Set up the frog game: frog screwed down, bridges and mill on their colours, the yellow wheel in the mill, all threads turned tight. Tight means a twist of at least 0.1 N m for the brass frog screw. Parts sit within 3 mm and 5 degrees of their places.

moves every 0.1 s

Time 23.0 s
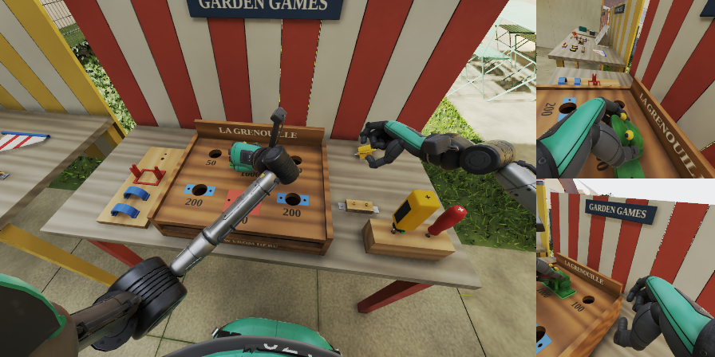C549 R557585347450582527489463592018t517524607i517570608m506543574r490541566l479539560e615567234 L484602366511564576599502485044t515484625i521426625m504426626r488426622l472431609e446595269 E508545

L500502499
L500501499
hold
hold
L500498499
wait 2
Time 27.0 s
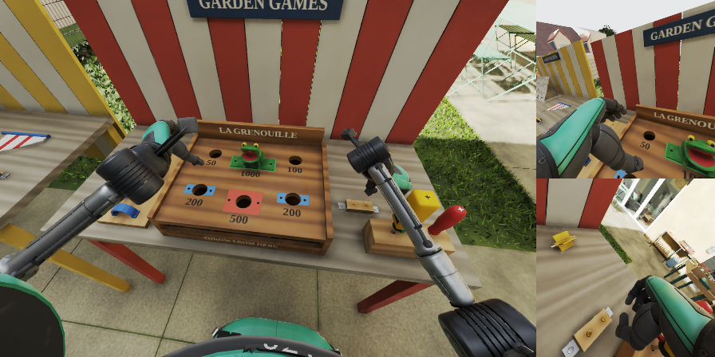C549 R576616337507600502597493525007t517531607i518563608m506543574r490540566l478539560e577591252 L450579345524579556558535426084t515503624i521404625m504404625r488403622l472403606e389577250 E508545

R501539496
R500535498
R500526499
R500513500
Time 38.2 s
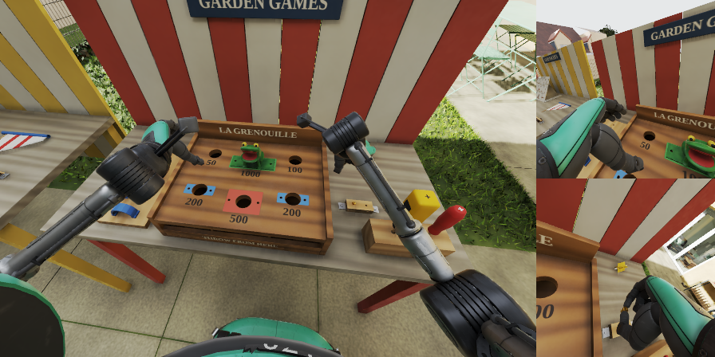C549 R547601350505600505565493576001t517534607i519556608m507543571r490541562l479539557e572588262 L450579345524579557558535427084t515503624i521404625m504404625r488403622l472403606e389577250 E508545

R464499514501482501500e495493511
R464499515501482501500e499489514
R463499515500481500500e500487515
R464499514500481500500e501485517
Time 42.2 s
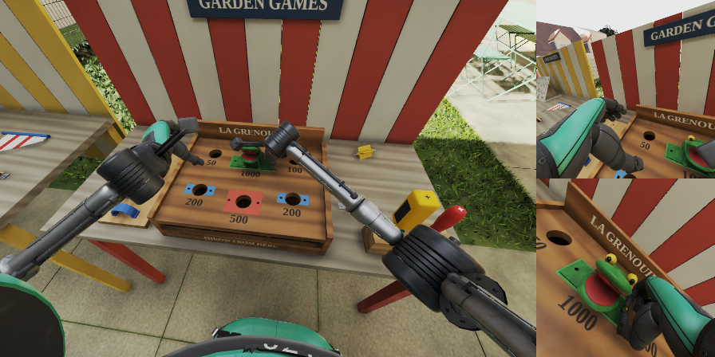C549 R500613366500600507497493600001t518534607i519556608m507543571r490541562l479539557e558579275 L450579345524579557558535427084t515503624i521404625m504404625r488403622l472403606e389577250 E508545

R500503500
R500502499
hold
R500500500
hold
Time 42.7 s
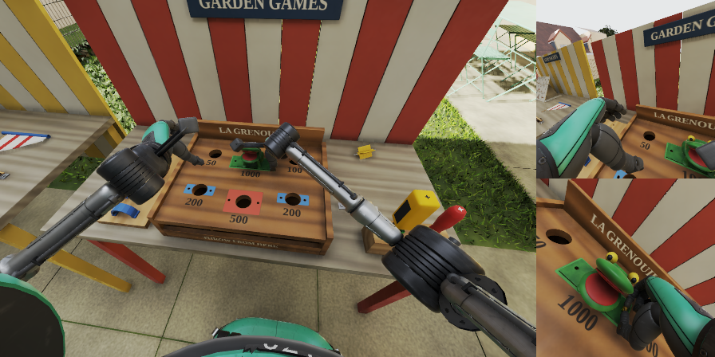C549 R500614367500600507497493600001t517534606i519556608m507543571r490541562l479539557e558579275 L450579345524579557558535427084t515503624i521404625m504404625r488403622l472403606e389577250 E508545

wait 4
Ri500499499
Ri500499500
Rt500499500i500501500
Rt500498500i500502500
Rt500497501i500503500
Rt500496501i500503500
Rt500495501i499504500
R500500499t500495501
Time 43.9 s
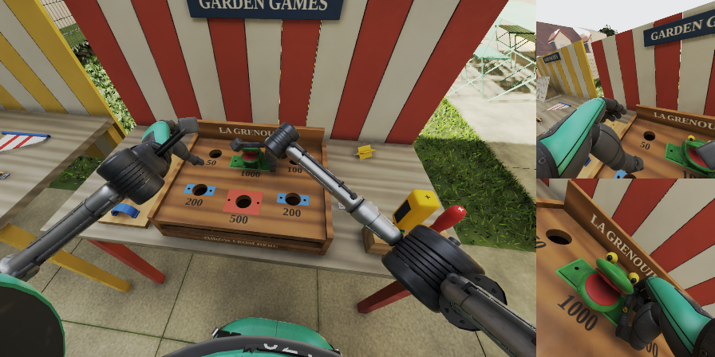C549 R500614367500600507497493600006t517530607i518560608m507543571r490541562l479539557e558579275 L450579345524579557558535427084t515503624i521404625m504404625r488403622l472403606e389577250 E508545

Rt500496500
Rt500497500
R501498500t500496500i500504500m500500501r500500501l500500501
R501493500t500496500m500500502r500500502l500500502
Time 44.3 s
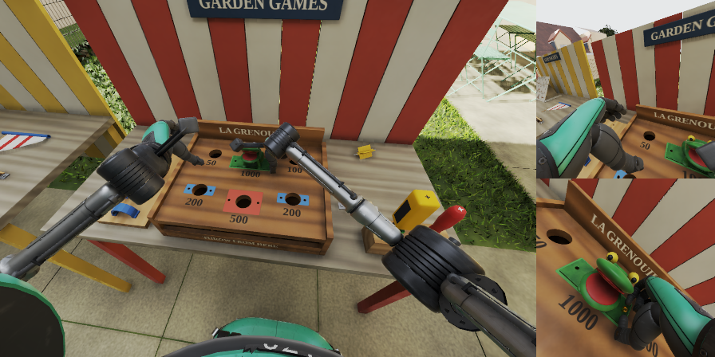C549 R500614366500600507497493600012t517526606i518562608m507543571r490541563l479539557e558579275 L450579345524579557558535427084t515503624i521404625m504404625r488403622l472403606e389577250 E508545

R503486500t500499500m500500503
R509480499t500503500r500500502
R516475497t500504500l500500501
R522470496
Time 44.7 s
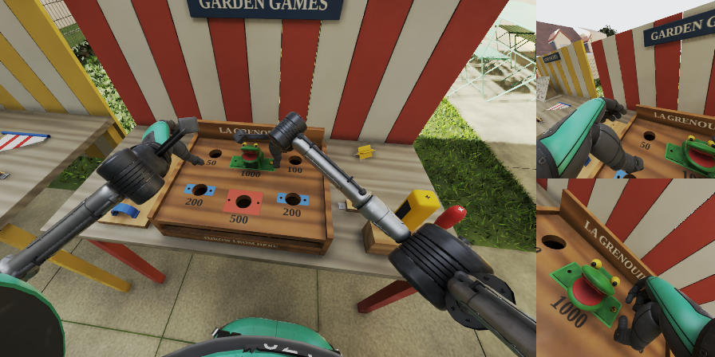C549 R504606366500600507497493600013t518527607i518566608m507543574r490541565l479539559e562578276 L450579345524579557558535427084t515503624i521404625m504404625r488403622l472403606e389577250 E508545

R527465496t500502500i500499499r500500501
R531462497m500500501
R533461497
R533461497
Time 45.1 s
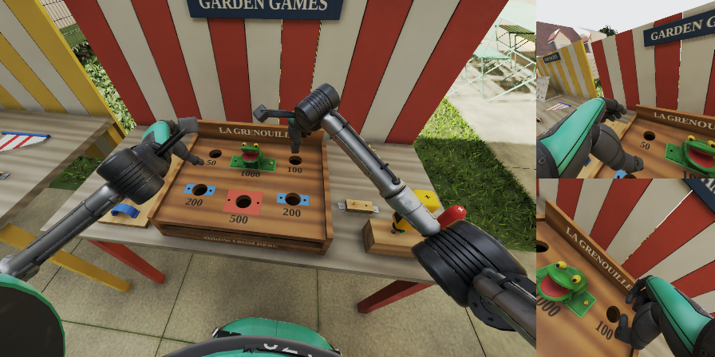C549 R517590364500600507497493600010t517529607i518565608m507543574r490541566l478539559e570575276 L450579345524579557558535427084t515503624i521404625m504404625r488403622l472403606e389577250 E508545

R529465498
R523474499e515489503
R515483499
R506492499
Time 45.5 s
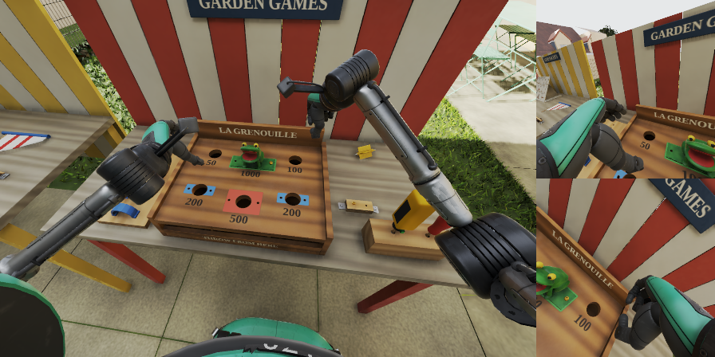C549 R527579363500600507497493600010t517529607i518565607m507543574r490541566l478539559e577571277 L450579345524579557558535427084t515503624i521404625m504404625r488403622l472403606e389577250 E508545

R501497500
hold
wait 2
Rt500498503i499503505m500500502
Rt501490512i499514514m499502517r500498510l500500502
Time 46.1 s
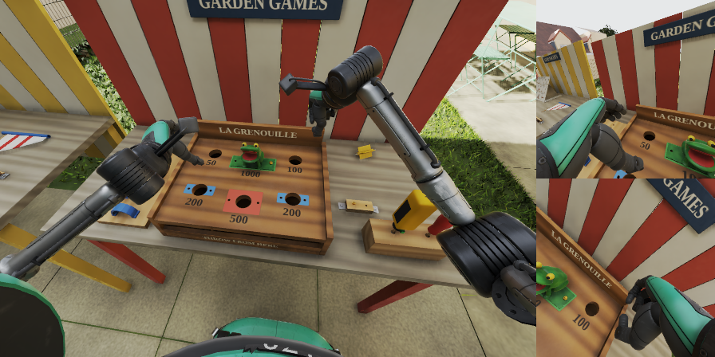C549 R528578363500600507497493600011t517529607i518565609m507543575r490541566l478539559e577571277 L450579345524579557558535427084t515503624i521404625m504404625r488403622l472403606e389577250 E508545

Rt501476517i500529517m498521539r499502532l502497519
Rt499466514i503532512m498545547r497532553l498517544
Rt498469506i505525503m499555534r498560545l494552544
Rt497481500i504512499m500544513r499558524l490563524
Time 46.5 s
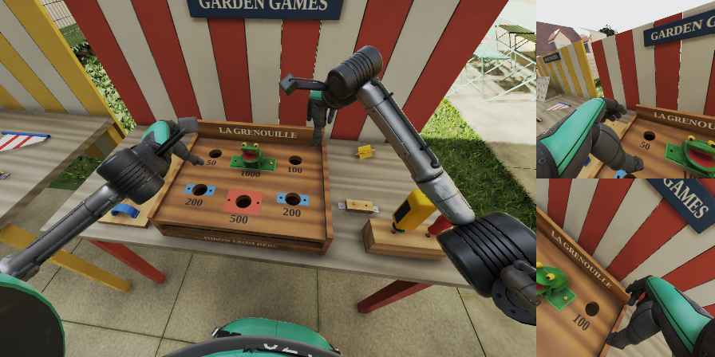C549 R528578363500600507497493600081t517496625i519601626m504582625r488566619l477554603e577571277 L450579345524579557558535427084t515503624i521404625m504404625r488403622l472403606e389577250 E508545

Rt498492498i502505499m500525501l495544503
Rr500515498l499522493
Rm500504499r500509499
Rl501505497 Li500499500m500503500
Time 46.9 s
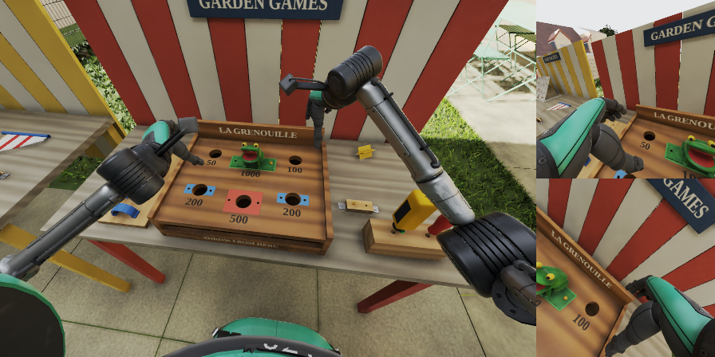C549 R528578363500600507497493600096t515488623i521604625m504606626r488604622l472601604e577571277 L450579345524579557558535427084t515503624i521404625m504404625r488403622l472403606e389577250 E508545

Lt500503500i498496500m500519494r500512499l501505502
Lt500507500i496493500m501543477r500537488l503530503
Lt500508499i495492499m502545460r502555460l507554487
Lt500506499m502531460r502543451l506551462
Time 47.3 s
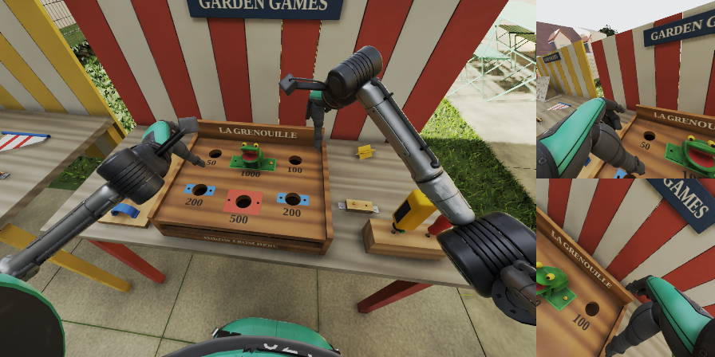C549 R528578363500600507497493600096t515488623i521604625m504607625r488607622l473602603e577571277 L450579345524579557558535427074t515509624i517396625m504445604r488441609l475433609e389577250 E508545

Lt500503499r502519461l503528455
Ll501506466
Lm501501494l500500488
Lm501500495r500500498l501500497
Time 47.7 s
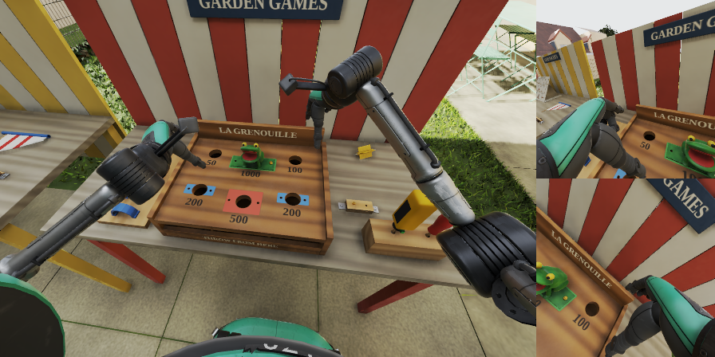C549 R528578363500600507497493600096t515488623i521604625m504607625r488607622l473602603e577571277 L450579345524579557558535427071t515512623i516396624m506456578r490460570l479462562e389577250 E508545

Lr500500498l501500498
Lr500500498
Lr500500498
Lr500500498
R502499498500498500500t500510501i500495500m500494500r500494500l500495503 Lt500489501i499505501l500499499
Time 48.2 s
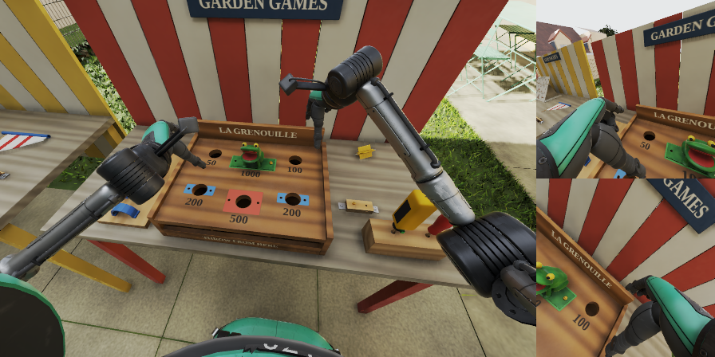C549 R528578363500600507497493600096t515488623i521604625m504607625r488607622l473602603e577571277 L450579345524579557558535427071t515512623i516396624m507456574r490460568l479462560e389577250 E508545

R505499494500494500500t500515501i500489500m500489500r500488500l500490505 Lt500485501i499511501
R510498490500490500500t500515501i500490500m500488500l500489505 Lt500485498i500512500
R514497486499486500500t500511500i500494499m500488500r500490499l500496502 Lt500488492i500508499
R516497483499483500500i500494499m500490500r500490500l500496501 L504499500500502501500t500487484i500508491
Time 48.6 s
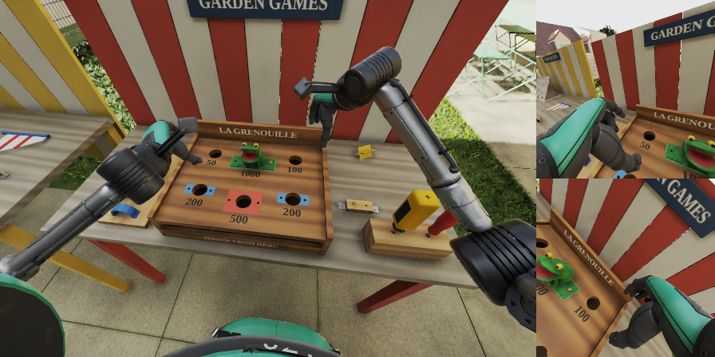C549 R531577359499600506483494598074t515504624i521592626m504594625r488595622l473592608e582572273 L450579345524579557558535427047t515495622i515410625m507456574r490460567l479461560e389577250 E508545

R517496482499482500500t500505500i500499500m500499500r500493500 L511498501500506502500t501490485i501511483
R517497482499482500500t500501500i500499500m500499500r500499500 L520498502499510504500t501489490i501511484
R517497482499482500500t500501500i500499500r500499500 L528497503499514506500t501488496i501509490
R518497482499482499500t500502500i500497500m500497500 L532496503499516507500i501510497
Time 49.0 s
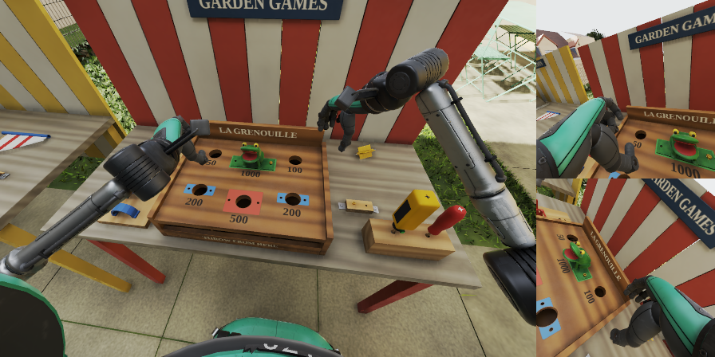C549 R538576351498600505458495590067t515508624i521590625m504590625r488589622l473586610e591572267 L458578346527581552546537419026t516480607i516423608m507456574r490460567l479461560e390577254 E508545

R518496482499482499500t500499500i500499500 L533496503498517507500t501489499i501510499
R517496482499482500500t500501500i500499500m500499500 L534496503498518507500t501493500i502511500
R517497482499482500500t500498500i500499500m500498500 L534496503499518507500t501496500i501505500e508497522
R517497482499481500500i500498500 L534497503499518507500t500498500i500504500e509496522
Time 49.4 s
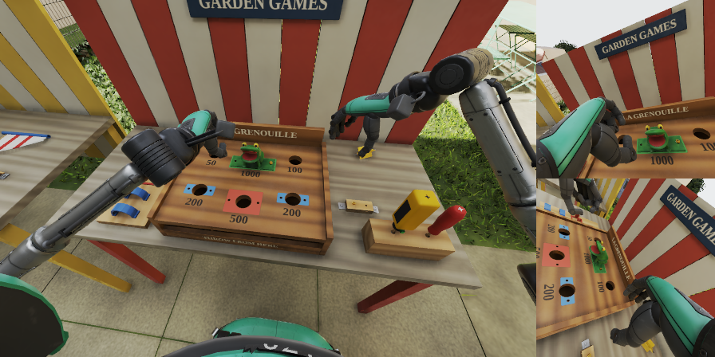C549 R546575343498600504435496576065t515508624i521588625m504588625r488588622l473586610e598571262 L473577347530585543519539410010t517470607i518435608m507456574r490460567l479461560e394577264 E508545

R517497482499481500500 L533498503498518507500t500501498i501505497m500500499r500499498l500500499e511498522
R518496482499482500500 L533499502498517507500t500504500i500502500m499500500r500500499l500501500e513499522
R518497482499482499500 L534501501499517507500t500500499l500501500
R517496482499482499500 L536502501499518506500t501492497i501507497m500500499r500500499l500500499
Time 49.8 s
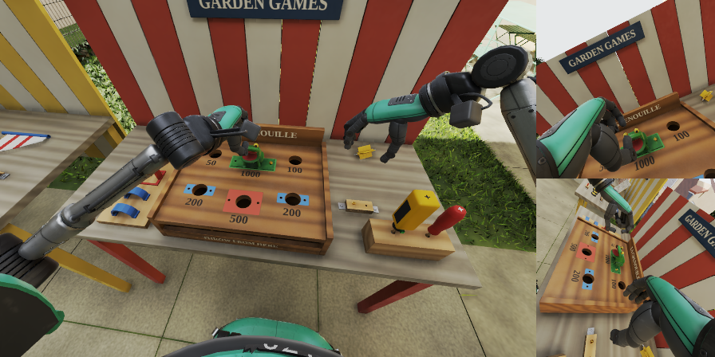C549 R553574335498600503416497554064t515507624i521586625m504586625r488588622l473586610e603569257 L487577347530590533491537407010t517472606i518438607m506456574r490460566l479461559e400576273 E508545

R517497482499482499500 L540503500499518506500t500499500i500499500m500500501r500499500l500499500
R517497482499482499500 L543505499498517507500t500500501
R517497482499482500500 L546508498498517507500m500500501r500500501
R517497482499482500500 L547511497499517507500
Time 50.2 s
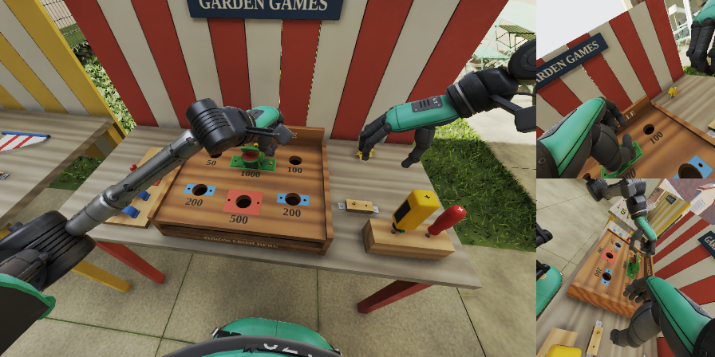C549 R561572327499600502405498530064t515507624i521586625m504586625r488588622l473586610e606567255 L505580347528593523464532412008t518469606i518437607m506456575r490459566l478461559e411576283 E508545

R517497482499482499500e509491496 L547513496499518507500
R518497482499482499500e512486494 L547514496499518507500
R520499482499483499500e514484491 L547514496499517506500
R526501481499488500500e519482483 L547514495498517506500
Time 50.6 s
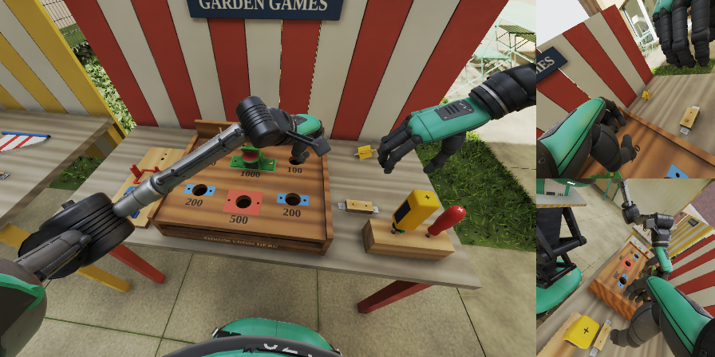C549 R569572320500600501400500503064t515507624i521586625m504586625r488588622l473586610e611562251 L526586345523596514439525425008t518469606i518437607m506456574r490460566l478460559e426575292 E508545

R533505478499494500500e521484472 L547515495498517507500
R534507478 L547515495499517507500
R527506483 L546516495499517507500
R517504490 L542520496498517507500
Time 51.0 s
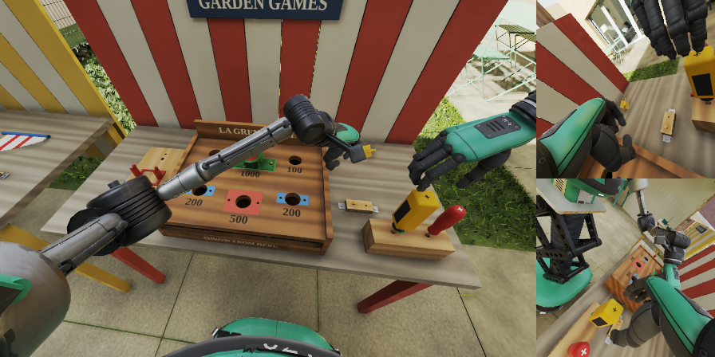C549 R582574311500600500400500498064t515507624i521586625m504586625r488588622l473586610e618557240 L545593343514599507419516443008t518469606i518437607m506456574r490460566l478460559e442571298 E508545

L536523497498517506500
L530529498499513505500
L524535498500507502500
L518540498500503500500
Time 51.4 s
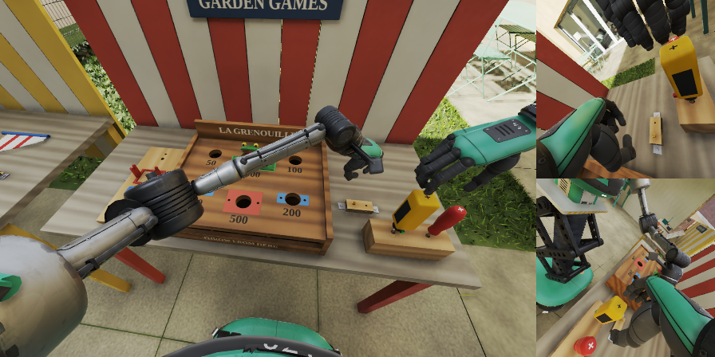C549 R584574310500600500400500498064t515507624i521586625m504586625r488588622l473586610e619556238 L559605341508600503409508460008t518469606i518437607m506456574r490460566l478460559e457569298 E508545

L512543498500501500500
L508545499500501500500e510504495
R500500500 L505545499500502500500e507496501
L503539500500501500500e506493503
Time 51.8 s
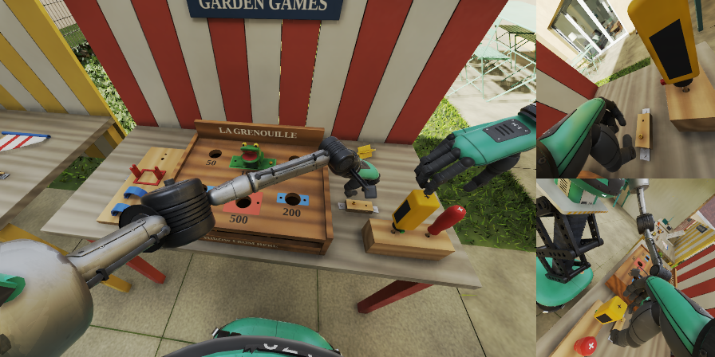C549 R584574310500600500400500498064t515507624i521586625m504586625r488588622l473586610e619556238 L563624340507600503408507462008t518469606i518437607m506456574r490460566l478460559e462570296 E508545

L502530501500500500500e508495501
L501519500e506497501
L501507500500500500500e503498500
hold
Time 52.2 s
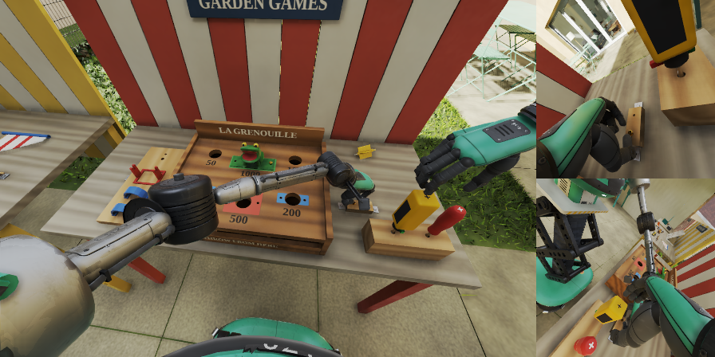C549 R584575310500600500400500498064t515507624i521586625m504586625r488588622l473586610e619556238 L564633340507600502408507463008t518469606i518437607m506456574r490460566l478460559e464568296 E508545

hold
hold
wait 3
L500501500
L500503500
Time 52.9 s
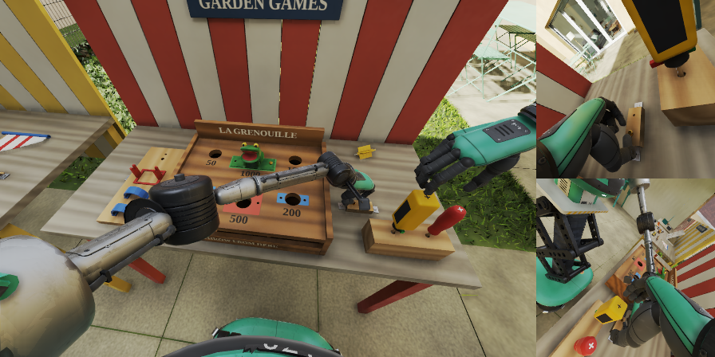C549 R584575310500600500400500498064t515507624i521586625m504586625r488588622l473586610e619556238 L564634341507600502408507463008t518469606i518437607m506456574r490460566l478460559e464568296 E508545

L500504500e502497502
L501504500e502495503
L501504501e503496502
L500504501e503497501
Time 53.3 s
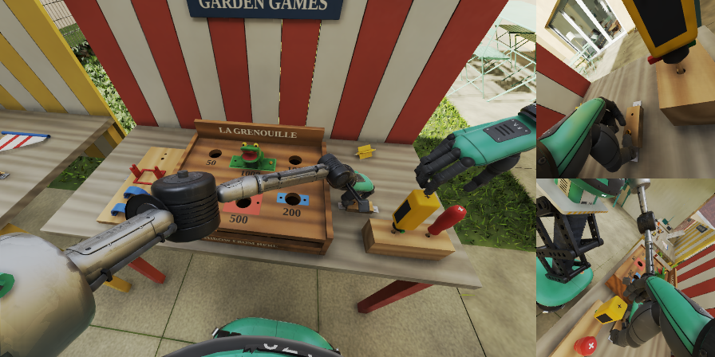C549 R584574310500600500400500498064t515507624i521586625m504586625r488588622l473586610e619556238 L564636341507600502408507463008t518469606i518437607m506456574r490460566l478460559e465567296 E508545

L500504500e502497501
L500504500e502497501
L500504500e502498501
L500503500
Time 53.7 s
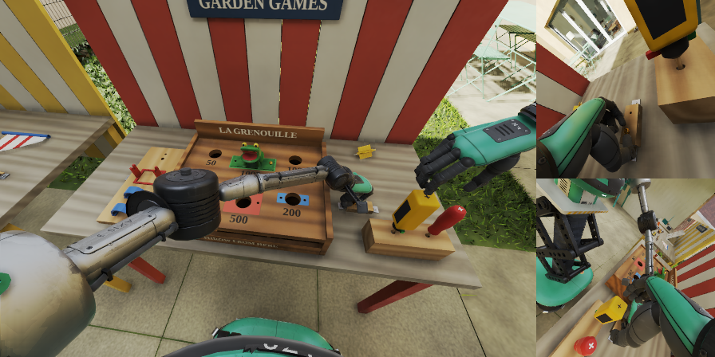C549 R584574310500600500400500498064t515507624i521586625m504586625r488588622l473586610e619556238 L564638341506600502408507463008t518469606i518437607m506456574r490460566l478460559e466566297 E508545

L500504499
L500504500
L500499500
hold
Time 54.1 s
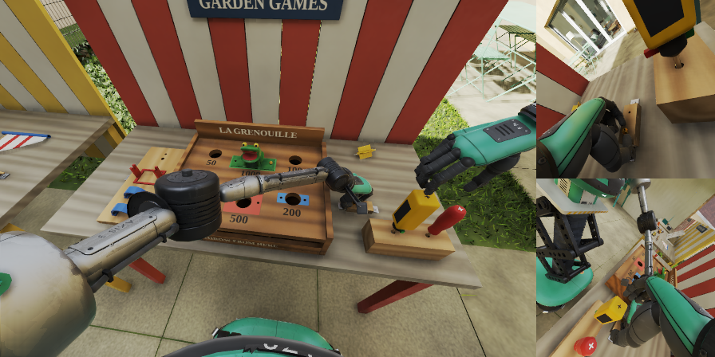C549 R584574310500600500400500498064t515507624i521586625m504586625r488588622l473586610e619556238 L564638341507600502408507463008t517469606i518437607m506456574r490460566l478460559e467566297 E508545

hold
L500500500
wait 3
L500500500
L501501501t500499500i500501500
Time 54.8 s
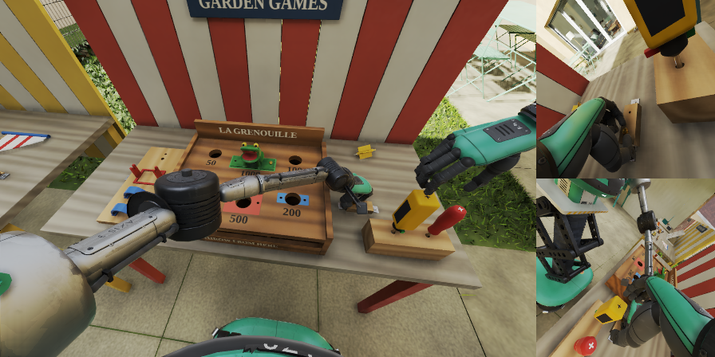C549 R584574310500600500400500498064t515507624i521586625m504586625r488588622l473586610e619556238 L564638341507600502408507463008t518469606i518437607m506456574r490460566l478460559e467566297 E508545

Lt500495500i500504500
hold
Li500505500
Li500505500
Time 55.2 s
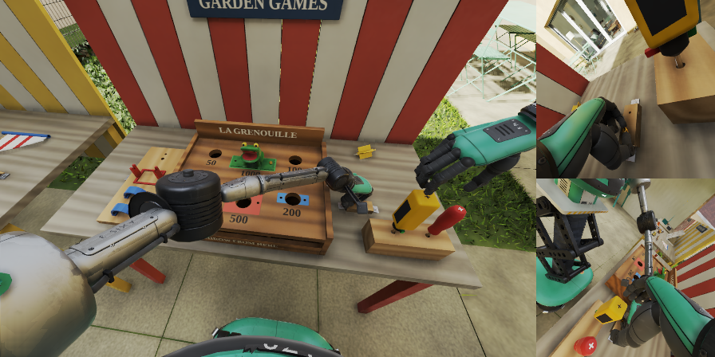C549 R584574310500600500400500498064t515507624i521586625m504586625r488588622l473586610e619556238 L564638341507600502408507463002t518465606i518441608m506456574r490460566l478460559e467566296 E508545

Lt500504500
Lt500502499i500501499r500500499
L500501500t500501500m500500498r500500498l501500499
L500501500t500498500i500500499m500500497r500500497l501500498
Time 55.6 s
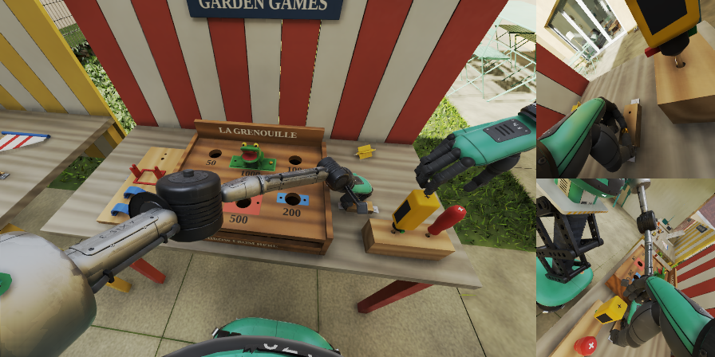C549 R584574310500600500400500498064t515507624i521586625m504586625r488588622l473586610e619556238 L564638341507600502408507463003t517467605i518442607m506456573r490460565l479460559e467566296 E508545

L500501500i500501500
Lt500499500m500500498l500500498
Lr500499499
hold
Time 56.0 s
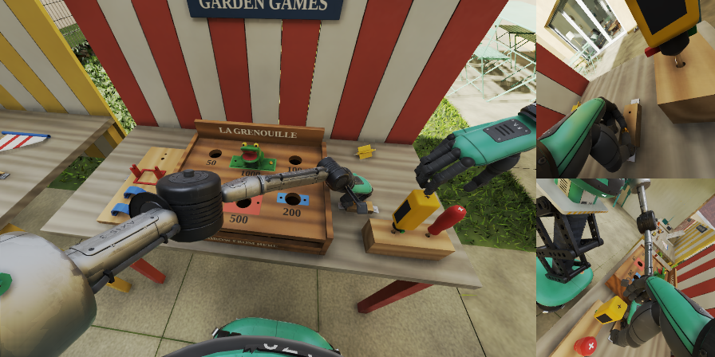C549 R584574310500600500400500498064t515507624i521586625m504586625r488588622l473586610e619556238 L564639341507600502408507463001t517466605i518443607m506456571r490460563l479460557e467566296 E508545

L500502500i500502500
hold
L500501500
hold
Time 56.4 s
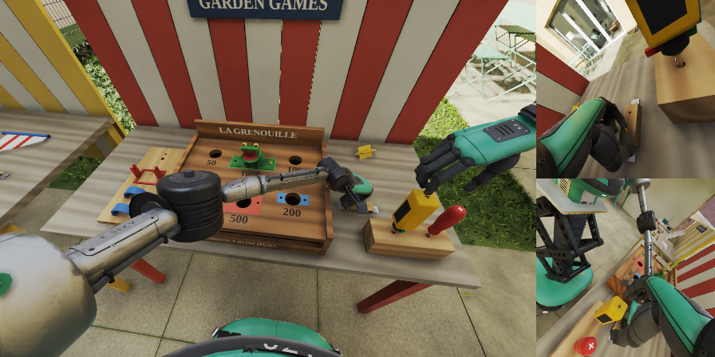C549 R584574310500600500400500498064t515507624i521586625m504586625r488588622l473586610e619556238 L564639341507600502408507463001t517466605i519443608m506456571r490459563l479460557e468566296 E508545

hold
L499499500
L499496500
L500493500
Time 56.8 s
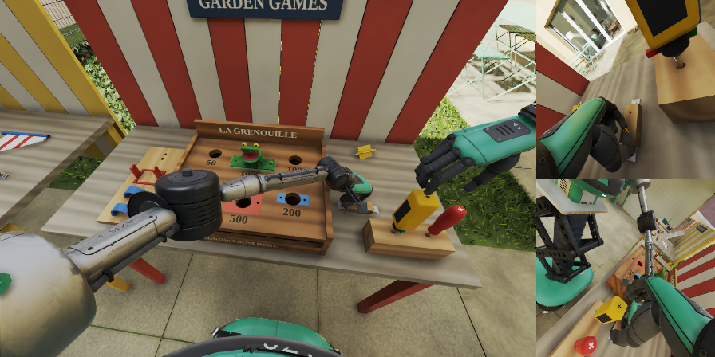C549 R584574310500600500400500498064t515507624i521586625m504586625r488588622l473586610e619556238 L564638341506600502408507463001t517466606i518443608m506456571r490459563l479460557e467566297 E508545

L500490500i500501499
L500482499
L500474499500498500500
L500464500500497500500
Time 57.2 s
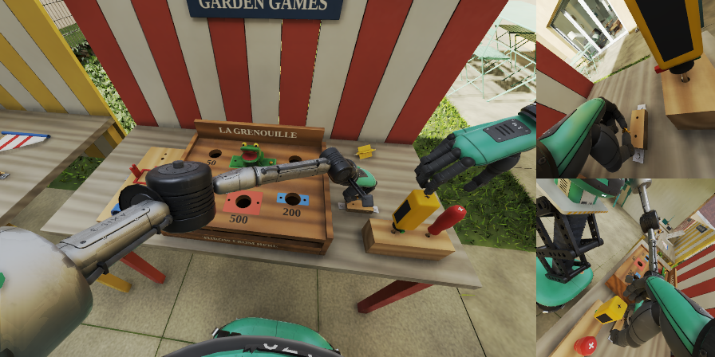C549 R584574310500600500400500498064t515507624i521586625m504586625r488588622l473586610e619556238 L564629341507600503408507461001t517466606i518443608m506456571r490459563l479460557e464563299 E508545

L500457500500497500500
L499455499500497500500e490481512
L498455499499497500500
L492456502499496500500
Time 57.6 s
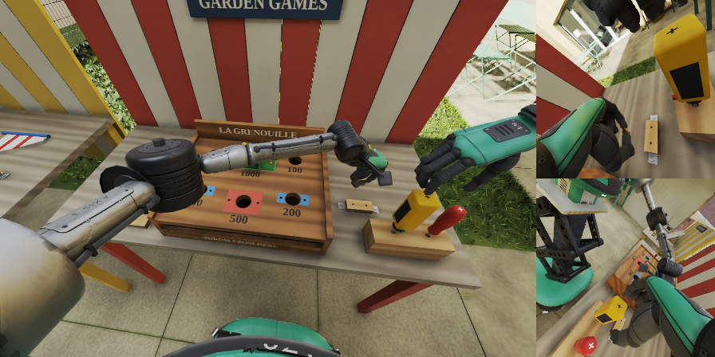C549 R584574310500600500400500498064t515507624i521586625m504586625r488588622l473586610e619556238 L564609341507600503410507457001t517466606i518443608m506456571r490459563l479460557e459556304 E508545

L484459505500495501500
L472464509500493501500
L462469513500490500500
L455476515499488500500e461489505
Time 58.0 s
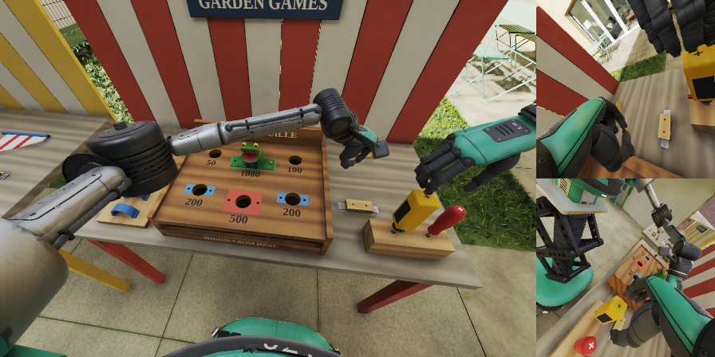C549 R584574310500600500400500498064t515507624i521586625m504586625r488588622l473586610e619556238 L551594346506600504416507445001t517466606i518443608m506456571r490459563l479460557e448551307 E508545

L452480517499488500500e460491502
L451483517500489500500e460493499
L450484517500489500500e462492497
L450484517499489501500e464491495
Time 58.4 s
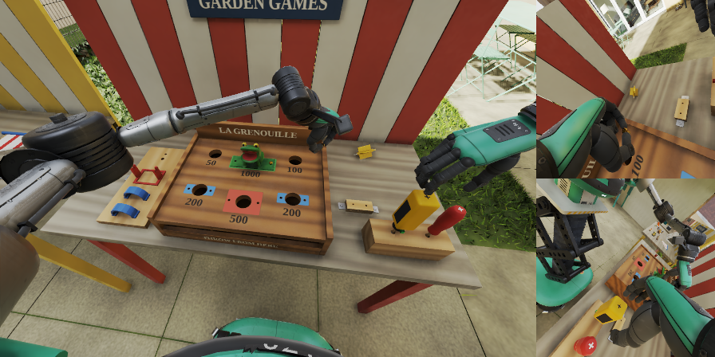C549 R584574310500600500400500498064t515507624i521586625m504586625r488588622l473586610e619556238 L529587353506600505427508432001t517466606i518443608m506456571r490459563l479460557e431547307 E508545

L451485517499489501500e467492494
L450486516500489500500e467493492
L450488516500489500500e466493489
L449490515500489501500
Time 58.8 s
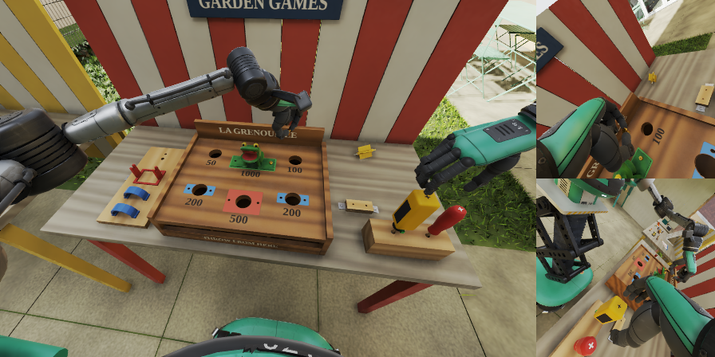C549 R584574310500600500400500498064t515507624i521586625m504586625r488588622l473586610e619556238 L508581361505600506440507421001t517466606i518443608m506456571r490459563l479460557e416544303 E508545

L448492514500489501500
L448495514499489500500
L448497514499489500500
L447498513500489500500
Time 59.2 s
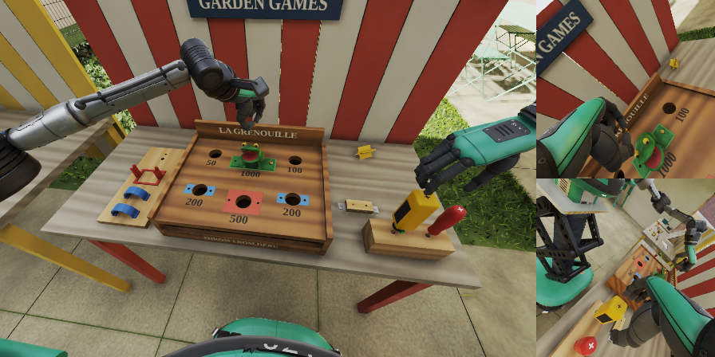C549 R584575310500600500400500498064t515507624i521586625m504586625r488588622l473586610e619556238 L485579367503600506453507412001t517466606i518443608m506456571r490459563l479460557e403542297 E508545

L448500512500489500500e475495482
L450507512500489500500e478495483
L455516512500489500500
L471532508500491501500
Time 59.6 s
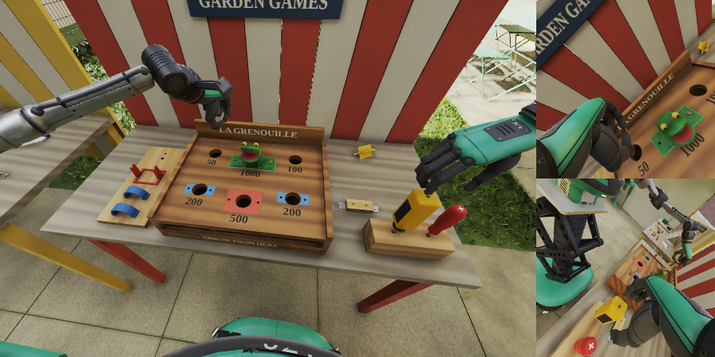C549 R584574310500600500400500498064t515507624i521586625m504586625r488588622l473586610e619556238 L464584372503600507469507405001t517466606i518443608m506456571r490459563l479460557e393541289 E508545

L488545505500494501500
L501548502500497500500
L507543500500498500500
L510535499
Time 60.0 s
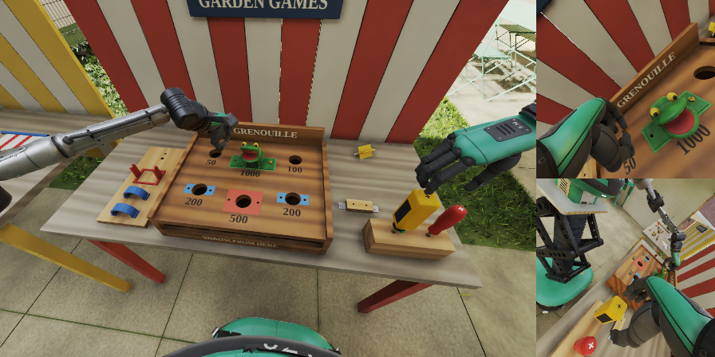C549 R584574310500600500400500498064t515507624i521586625m504586625r488588622l473586610e619556238 L465603372502600506473506404001t517466606i518443608m506456571r490459563l479460557e394548288 E508545

L512529498
L512523498e508508504
L511519498e508505504
L506511499
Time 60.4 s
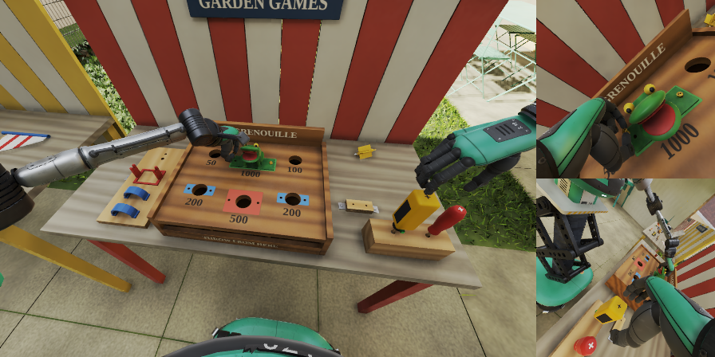C549 R584574310500600500400500498064t515507624i521586625m504586625r488588622l473586610e619556238 L469613371502600506473506404001t517466606i518443608m506456571r490459563l479460557e398552290 E508545

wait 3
L500499500
hold
hold
L500500499
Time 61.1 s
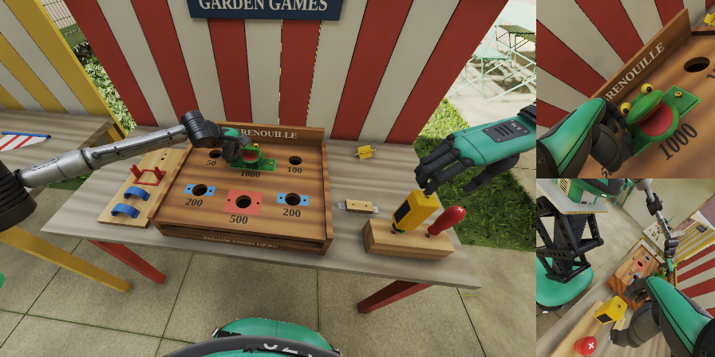C549 R584575310500600500400500498064t515507624i521586625m504586625r488588622l473586610e619556238 L470613371502600506473507404001t517466606i518443608m506456571r490459563l479460557e398552290 E508545

L500501498
L500502497
L500502496
L500501496
